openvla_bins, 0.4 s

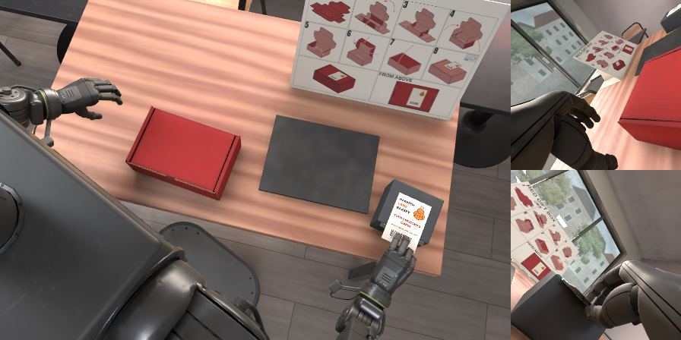R 312 157 928, 53 -47 71, 24 -72 -65, 1, tips 13 35 104, 20 49 105, 5 49 105, -8 34 52, -18 33 47. L -332 -140 957, 30 11 95, -81 56 19, 47, tips 13 -10 105, 18 -69 105, 3 -69 105, -11 -69 102, -23 -70 92. Base. Camera 1812, -1 -30 -95

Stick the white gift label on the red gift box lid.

122 133 105 128 128 128 0 128 130 127 127 126 127 128 127 128 128 128 126 129 129 126 128 128 128 128 128 128 148 128 128 128 128 128 128 128 128 128 128 128 128 128 128 128 128 128 128
